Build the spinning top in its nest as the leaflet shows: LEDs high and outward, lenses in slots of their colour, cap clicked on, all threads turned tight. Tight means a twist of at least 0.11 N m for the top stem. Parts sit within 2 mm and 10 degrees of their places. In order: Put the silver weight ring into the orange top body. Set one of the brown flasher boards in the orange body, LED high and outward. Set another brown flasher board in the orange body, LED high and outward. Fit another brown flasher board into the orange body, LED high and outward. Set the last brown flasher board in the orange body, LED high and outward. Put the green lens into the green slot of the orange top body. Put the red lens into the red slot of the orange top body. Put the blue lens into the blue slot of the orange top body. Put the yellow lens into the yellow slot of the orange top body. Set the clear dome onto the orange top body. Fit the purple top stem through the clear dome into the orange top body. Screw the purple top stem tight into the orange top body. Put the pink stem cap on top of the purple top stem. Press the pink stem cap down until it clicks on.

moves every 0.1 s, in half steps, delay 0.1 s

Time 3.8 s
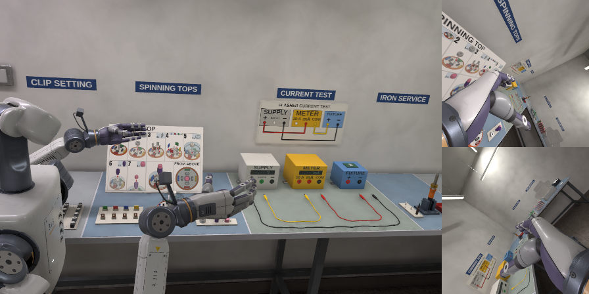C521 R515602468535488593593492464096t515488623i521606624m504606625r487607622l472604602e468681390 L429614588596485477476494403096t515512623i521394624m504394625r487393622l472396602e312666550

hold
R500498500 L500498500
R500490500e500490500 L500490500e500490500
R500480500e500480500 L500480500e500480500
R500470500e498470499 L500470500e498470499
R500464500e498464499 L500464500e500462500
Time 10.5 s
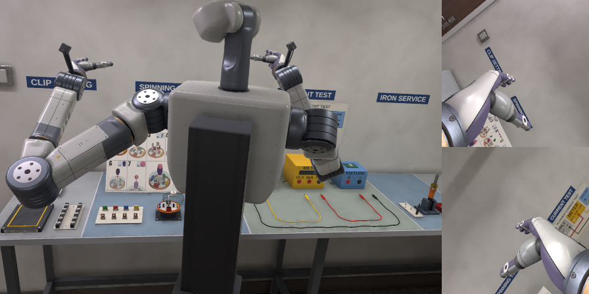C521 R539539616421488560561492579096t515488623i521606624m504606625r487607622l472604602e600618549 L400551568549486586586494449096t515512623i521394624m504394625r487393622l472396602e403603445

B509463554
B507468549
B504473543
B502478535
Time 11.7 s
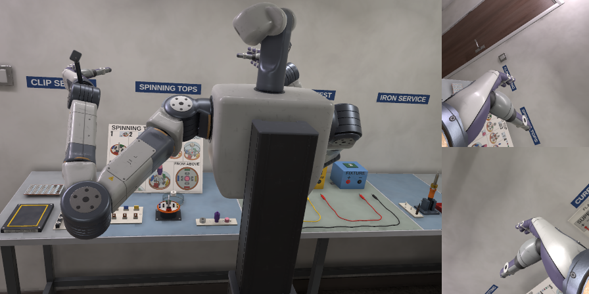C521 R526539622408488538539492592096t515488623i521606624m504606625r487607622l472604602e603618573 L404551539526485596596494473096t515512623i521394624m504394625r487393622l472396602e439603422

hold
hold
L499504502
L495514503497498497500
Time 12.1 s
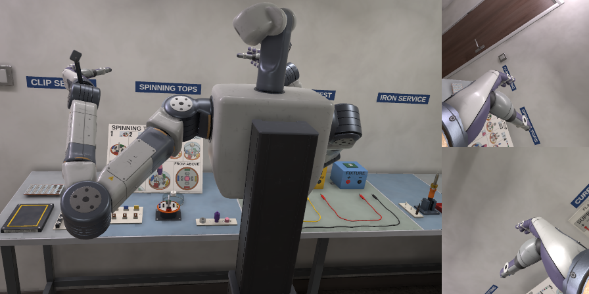C521 R526539622408488538539492592096t515488623i521606624m504606625r487607622l472604602e603618573 L405551539526485596596494473096t515512623i521394624m504394625r487393622l472396602e439603422

L490524505494498498500
L491536508491498498500e503512505
L488548511490496496500e503520508
L485560514487494494500e505522510
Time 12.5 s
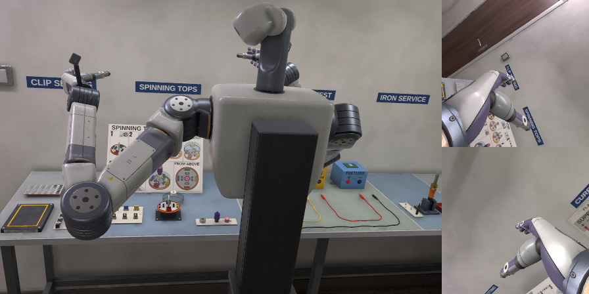C521 R526539622408488538539492592096t515488623i521606624m504606625r487607622l472604602e603618573 L403556541524488596596492475096t515512623i521394624m504394625r487393622l472396602e440604422

L484570515484494494500e505522510
L484580518481496494500e505524512
L489592522480496493500e505528512
L494602524475496492500e505530515
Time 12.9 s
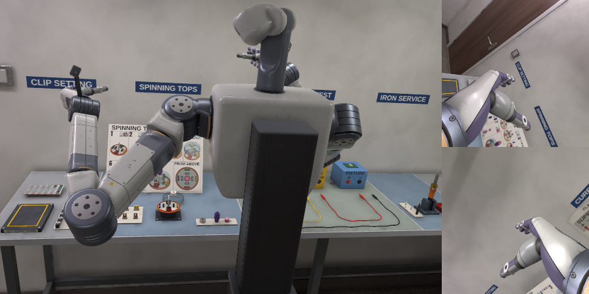C521 R526539622408488538539492592096t515488623i521606624m504606625r487607622l472604602e603618573 L400570544521497598597485479096t515512623i521394624m504394625r487393622l472396602e441609425

L500612524473496492500e508534518
L506618527473498492500e510534519
L517624529470500492500e510536522
L529626531468502494500e510538525
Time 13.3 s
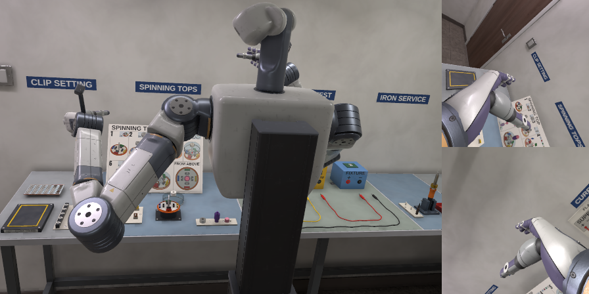C521 R526539622408488538539492592096t515488623i521606624m504606625r487607622l472604602e603618573 L400593549519514597596476485096t515512623i521394624m504394625r487393622l472396602e443616428

L540630533467504495500e510540528
L549628532467506495500e512540529
L562628533464508495500e512540532
L574624533466510497500e512540535
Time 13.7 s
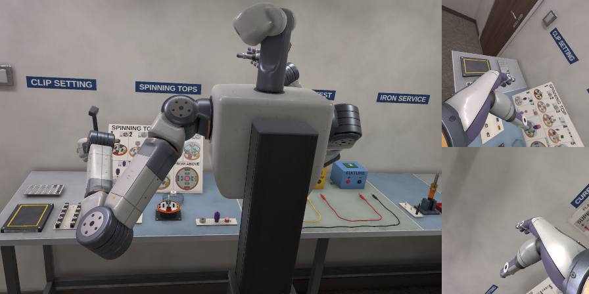C521 R526539622408488538539492592096t515488623i521606624m504606625r487607622l472604602e603618573 L407621555522534592594469489096t515512623i521394624m504394625r487393622l472396602e445624434

L584616531466514499500e514540536
L593608531466516502500
L600596529468518503500
L607588527471520506500
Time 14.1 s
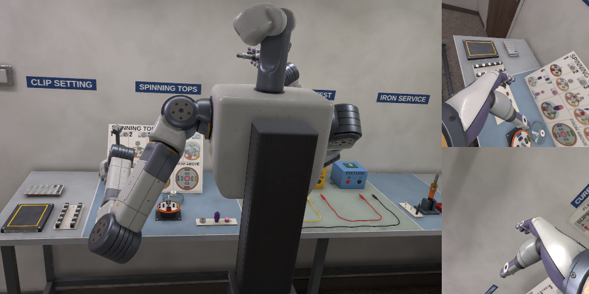C521 R526539622408488538539492592096t515488623i521606624m504606625r487607622l472604602e603618573 L424646562530554579593466488096t515512623i521394624m504394625r487393622l472396602e449633441

L609574524474522509500e514532542
L612562521475522510500e513530543
L613552517477522511500e514530544
L610540514480522514500e516528543
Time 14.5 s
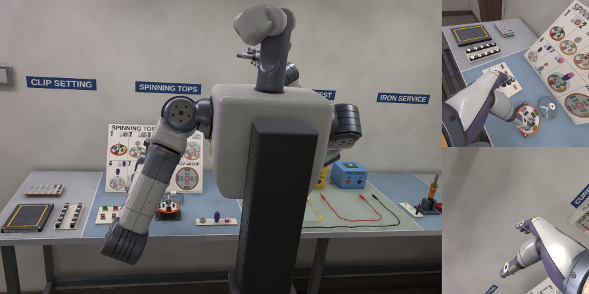C521 R526539622408488538539492592096t515488623i521606624m504606625r487607622l472604602e603618573 L447662566536570562593468481096t515512623i521394624m504394625r487393622l472396602e452640450

L607530512483524517500e516526543
L603520508487524518500e514522542
L597512505490522518500e514520539
L589504501493520517500e514518539
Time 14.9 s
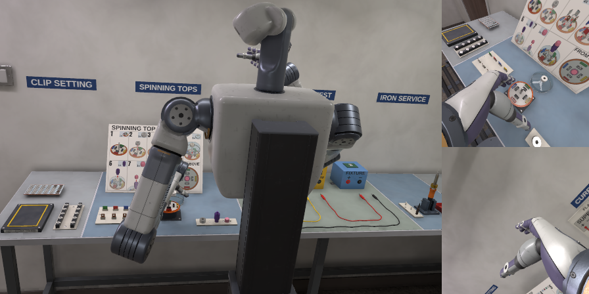C521 R526539622408488538539492592096t515488623i521606624m504606625r487607622l472604602e603618573 L469670568536581546592476470096t515512623i521394624m504394625r487393622l472396602e456645459

L582498500494520516500e512516537
L576494498497518516500e511514536
L569490497498516517500e511512533
L561488495500514516500e509510529
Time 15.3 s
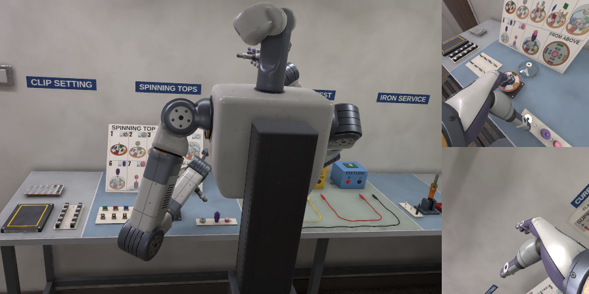C521 R526539622408488538539492592096t515488623i521606624m504606625r487607622l472604602e603618573 L486670568531587538590487458096t515512623i521394624m504394625r487393622l472396602e459649467

L553486494501514514500e509510526
L546486493502512513500e507508522
L539486492504510511500e506506521
L532488494503508508500e505504518
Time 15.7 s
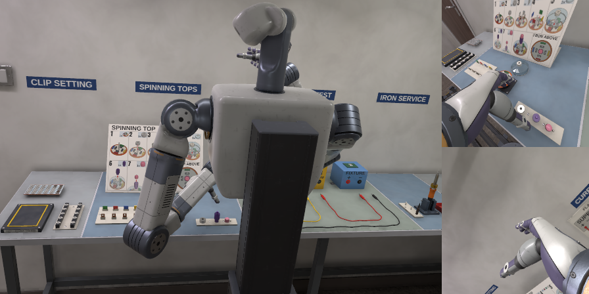C521 R526539622408488538539492592096t515488623i521606624m504606625r487607622l472604602e603618573 L498667567524590536587497450096t515512623i521394624m504394625r487393622l472396602e461651473

L527490494502506507500e505504515
L521492497502506507500e504502511
L513494498e502502507
L507498498502502501500e500502503
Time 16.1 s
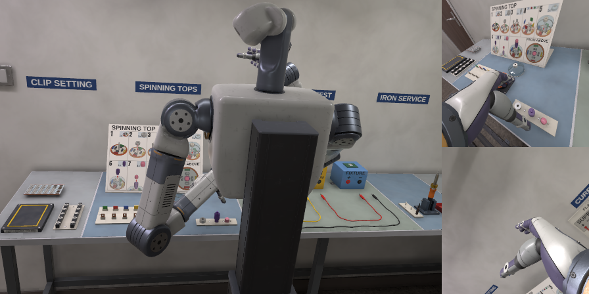C521 R526539622408488538539492592096t515488623i521606624m504606625r487607622l472604602e603618573 L503665565521591537584503446096t515512623i521394624m504394625r487393622l472396602e462652476

Le499500502
hold
hold
L500500500
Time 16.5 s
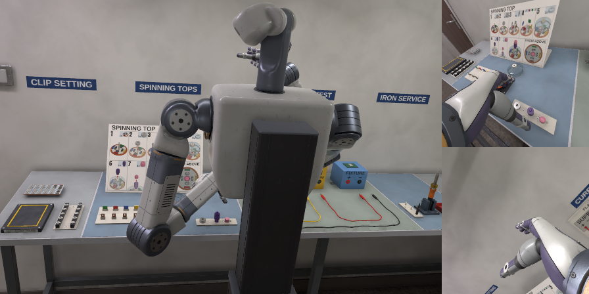C521 R526539622408488538539492592096t515488623i521606624m504606625r487607622l472604602e603618573 L504665565520590537584504445096t515512623i521394624m504394625r487393622l472396602e462652476

hold
Li499500500m500508500r500502501
Li497500500m500530494r500525500l501510505
Li495500500m501552474r501555484l504540505
Lm502549454r502558458l507562483
Li497500500m502528459r502535448l506550456
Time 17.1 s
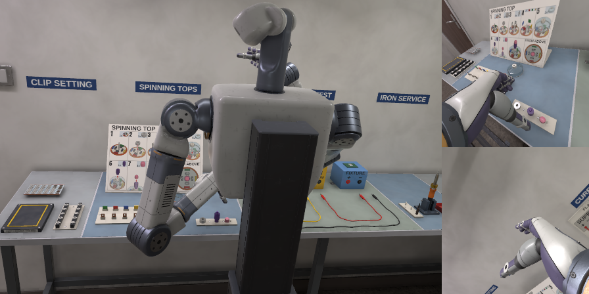C521 R526539622408488538539492592096t515488623i521606624m504606625r487607622l472604602e603618573 L504665565520590537584504445085t515512623i518394624m504429616r488425620l473413609e462652476

Lm501508477r501511464l503521457
Lr501501485l500501478
Ll500499495
L497502500t500494501i500511501l500500496
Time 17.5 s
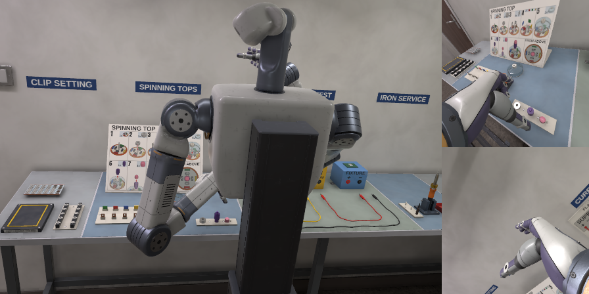C521 R526539622408488538539492592096t515488623i521606624m504606625r487607622l472604602e603618573 L504665565520590537584504445072t515512623i515395624m506456575r490460568l479461564e462652476

L490514502t500488502i500516502r500500499
L483526501t500485501i500515501
L477536501t500488500i500512500
L477542501t500491500i500511500
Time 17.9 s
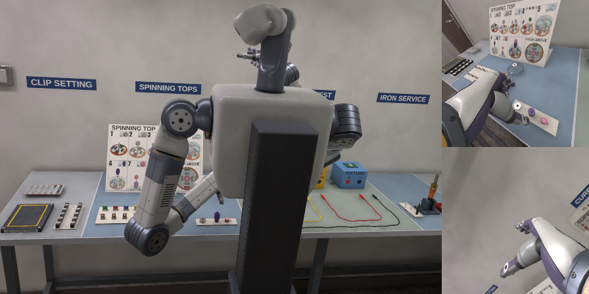C521 R526539622408488538539492592096t515488623i521606624m504606625r487607622l472604602e603618573 L502667566520591537584504445052t515501625i515410626m506456575r490460566l478461560e460651475

L480546501t500489500i500511500
L486546501t500489500i500511500e478492491
L489546501t500490500i500505500e483494495
L492546501t500496500e488496495
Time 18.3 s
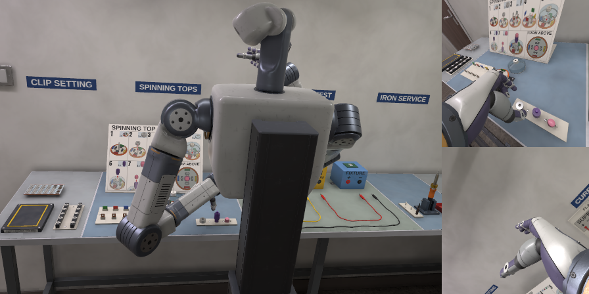C521 R526539622408488538539492592096t515488623i521606624m504606625r487607622l472604602e603618573 L498676566520590537584504445032t515487625i515424626m506456575r490460566l478461560e455649472

L496540499t500491498i501513497m500500498r500500499l500499499e494496495
L498530499t500496500i500502500m500500499r500499500l500499500
L500516500t500493499i500506499r500499500
Lt499500501i499495501m500500501r500500501
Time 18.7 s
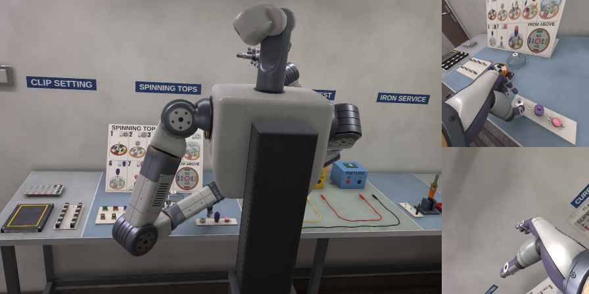C521 R526539622408488538539492592096t515488623i521606624m504606625r487607622l472604602e603618573 L497684566520590537584504445018t515478624i516433624m506456573r490460565l478461559e453648471

Lt500501500
hold
Lt500501500
hold
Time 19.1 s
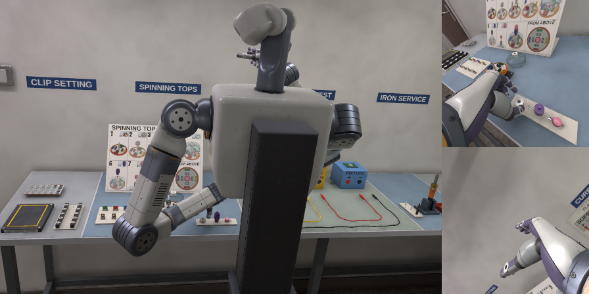C521 R526539622408488538539492592096t515488623i521606624m504606625r487607622l472604602e603618573 L497685566520590537584504445021t515478624i515428625m506456574r490460566l478460560e453648471

L500504500
L502516501
L500528500
L500530500
L498526499
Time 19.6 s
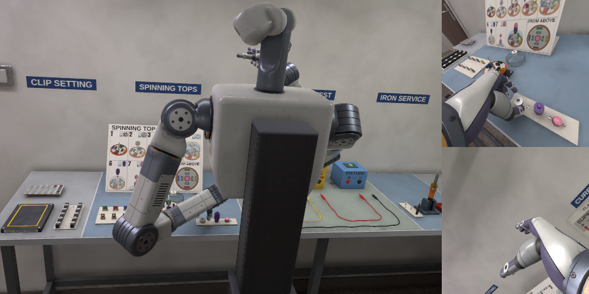C521 R526539622408488538539492592096t515488623i521606624m504606625r487607622l472604602e603618573 L497688566520590537584504445021t515478624i515428625m506456574r490460566l478460560e454649471

L500514500
hold
hold
Lt499499500i500501500
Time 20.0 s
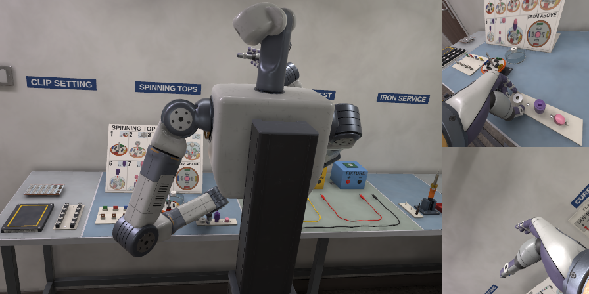C521 R526539622408488538539492592096t515488623i521606624m504606625r487607622l472604602e603618573 L497691566521590537584504445021t515478624i515428625m506456574r490460566l478460560e454648471

Lt500495500i500505500
hold
Li500505500
Lt499496500i500505500
Lt499496500i500505500
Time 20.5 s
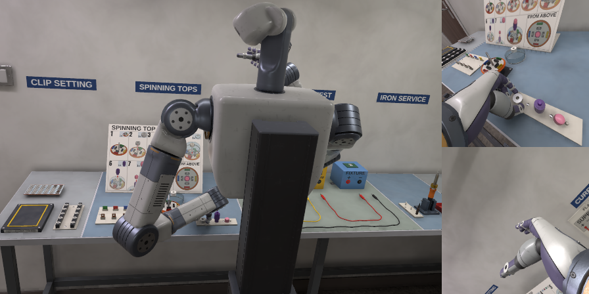C521 R526539622408488538539492592096t515488623i521606624m504606625r487607622l472604602e603618573 L497691566521590537584504445014t516474624i515433626m506456574r490460566l478460560e454649471

Lt499496500i500506500
Lt499499499i500503499
Lt499494498i501506498m500500498r500500498l501500499
Li501506498m500500497r500500497l501500497
Lm500500497r500500497
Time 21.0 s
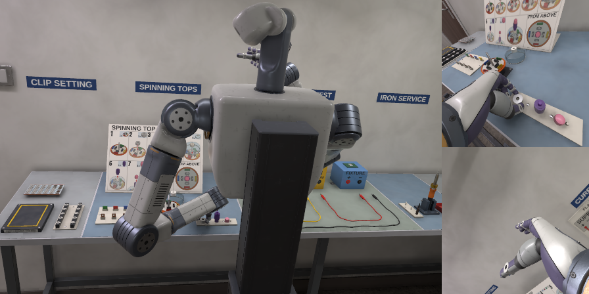C521 R526539622408488538539492592096t515488623i521606624m504606625r487607622l472604602e603618573 L497691566520590537584504445011t516473624i515436625m506456574r490460566l479460560e454649471

Lm500500497r500500497l500500497
Lt500495499m500500497r500500497
Lt499496500i500504499m500500497r500499498l500499498
L500492500
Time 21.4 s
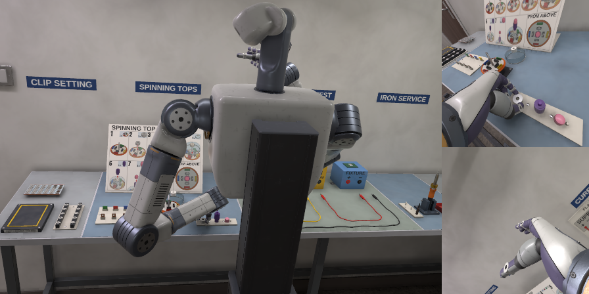C521 R526539622408488538539492592096t515488623i521606624m504606625r487607622l472604602e603618573 L497691566520590537584504445011t516472624i515436625m506456570r490460562l479460556e454649471

L500476500
L496458502t501495499e495500506
L492444503e491500508
L474432509i501505499e479496511
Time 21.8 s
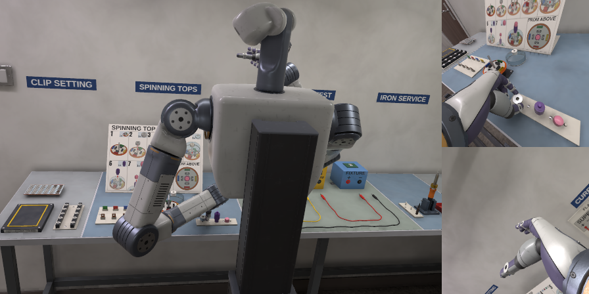C521 R526539622408488538539492592096t515488623i521606624m504606625r487607622l472604602e603618573 L497687566520590537584504445011t515472625i515437625m506456568r490459561l479459555e454649471

L446422516e464488514
L419424522e443480516
L405438526e431472514
L397456529e424464511
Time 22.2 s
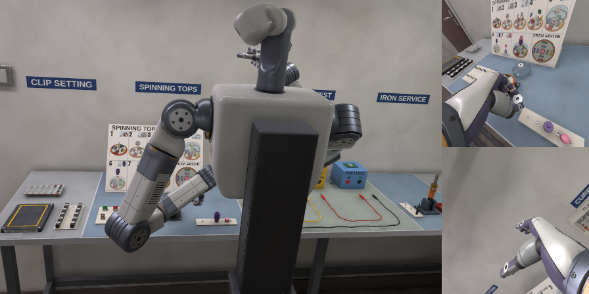C521 R527539622408488538539492592096t515488623i521606624m504606625r487607622l472604602e603618573 L487672569520591537584504445010t516472625i516437625m506456568r490459561l479459555e446646473

L396470531t501494499e424456505
L412490524t501495499e439460500
L440508517e463472494
L469516508e483486493
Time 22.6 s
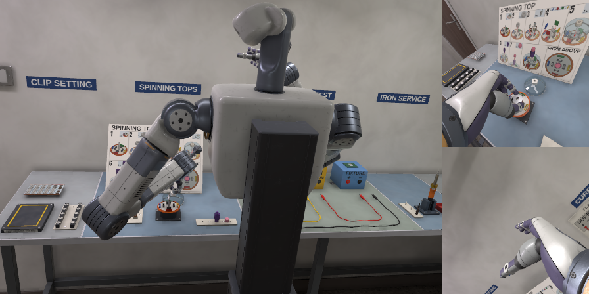C521 R526539622408488538539492592096t515488623i521606624m504606625r487607622l472604602e603618573 L467665574521590537583504445010t516472625i516437626m506456568r490459561l479459555e431638475

hold
hold
L500500500
hold
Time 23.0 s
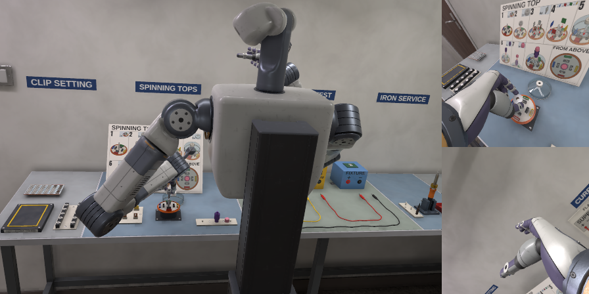C521 R526539622408488538539492592096t515488623i521606624m504606625r487607622l472604602e603618573 L463667575520590537584504445010t516472625i516437626m506456568r490459561l479459555e429636474

hold
L500502500
L502508501
L502514501
L500522500
L500526500
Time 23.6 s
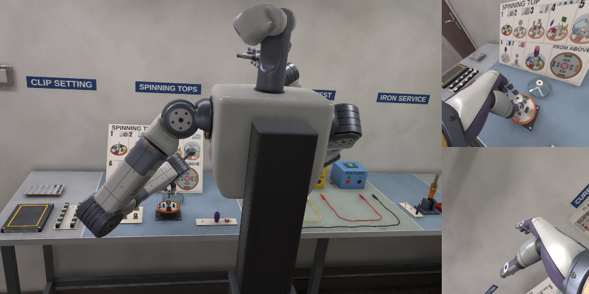C521 R526539622408488538539492592096t515488623i521606624m504606625r487607622l472604602e603618573 L463669576520590537584504445010t516472625i516437626m506456568r490459561l479459555e429637473

L501528498
L501526498
L500530500
L499534502e504502498
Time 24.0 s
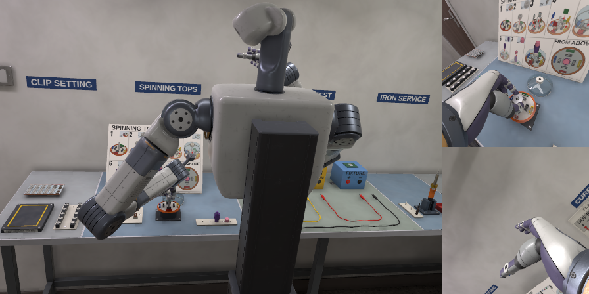C521 R526539622408488538539492592096t515488623i521606624m504606625r487607622l472604602e603618573 L463674576520591537584504445010t516472625i516437626m506456568r490459561l479459555e431637472

L500532500e501502498
L500524500
L500514500
hold
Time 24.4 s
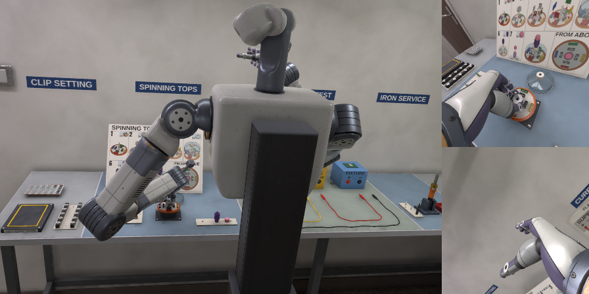C521 R526539622408488538539492592096t515488623i521606624m504606625r487607622l472604602e603618573 L463681576520590537584504445010t516472625i516437626m506456568r490459561l479459555e432638472

hold
Lt501496499i500503499
L500500500t500499500i500501500
Lt500501500i500499500
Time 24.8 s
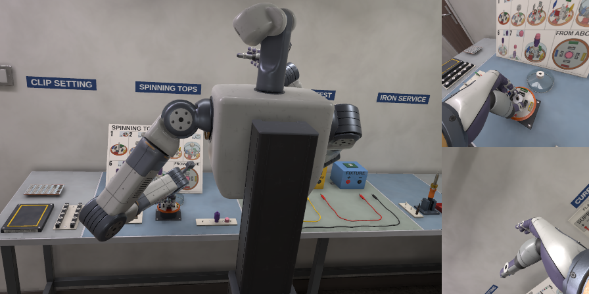C521 R526539622408488538539492592096t515488623i521606624m504606625r487607622l472604602e603618573 L463681576520590537584504445010t516472625i515437626m506456568r490459561l479459555e432638471

Lt500503500i500497500
Lt500505500i500496500
Lt500503500i500496500m500500501r500500501l500500501
Lm500501503r500500502l500500502
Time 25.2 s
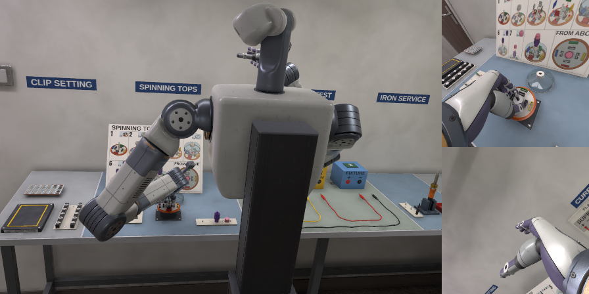C521 R526539622408488538539492592096t515488623i521606624m504606625r487607622l472604602e603618573 L463681576520590537584504445015t516475625i516434626m506456568r490459561l479459555e432638471

Lt499499500m500501504
L500498500r500500502l500500502
L500482500m500500502r500500502
L500466500m500500502
